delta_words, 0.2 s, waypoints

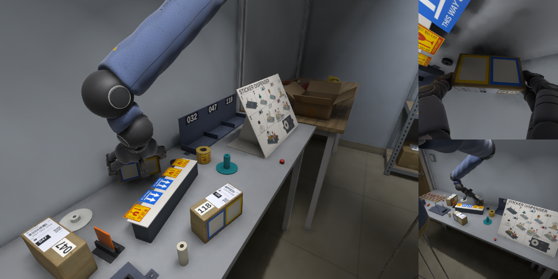R -247 371 582, -30 71 63, -90 0 -43, 134, tips 0 -78 177, 15 78 179, -15 78 178. Base. Camera 458, -1 45 89, 100 3 0

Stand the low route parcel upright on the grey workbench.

R right 50 up 90 tipnear 3 ccw 7 tipleft 5 close 15t500511502i500489502m500487502 B500500500
